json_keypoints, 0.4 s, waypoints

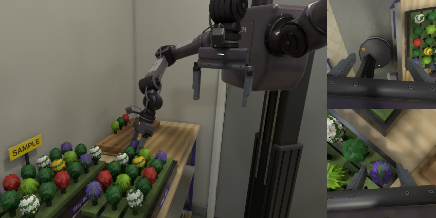R 484 -138 115, 37 9 -92, 23 -97 0, 62. L 332 259 417, 0 0 -100, 72 -70 0, 110. Base. Camera 616 760 546, -26 -93 -28, -96 26 2
{"right": {"points": [439.0, -148.5, 225.5, 474.4, -98.1, 114.6, 493.6, -178.2, 114.9]}, "left": {"points": [332.1, 259.2, 536.7, 378.9, 214.0, 416.7, 285.4, 304.4, 416.7]}, "base": [0.0, 0.0, 0.000]}

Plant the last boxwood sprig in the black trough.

{"right": {"points": [438.3, -157.8, 290.4, 473.7, -107.4, 179.5, 493.0, -187.5, 179.8]}, "left": {"points": [332.2, 259.2, 536.5, 379.0, 214.1, 416.5, 285.5, 304.5, 416.6]}, "base": [-0.1, -0.1, 0.000]}
